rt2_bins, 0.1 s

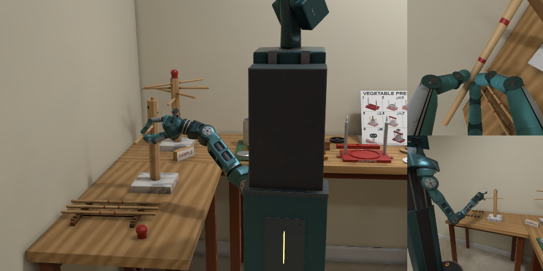R 288 557 268, 3 94 -34, -1 -34 -94, 7, tips 0 -18 153, 8 4 149, -8 4 149. Base. Camera -1475 -69 778, 94 21 -27, 21 -98 -3

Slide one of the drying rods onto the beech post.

0 139 129 128 128 128 128 255 128 128 128 128 128 128 128 128 128 128 128 128
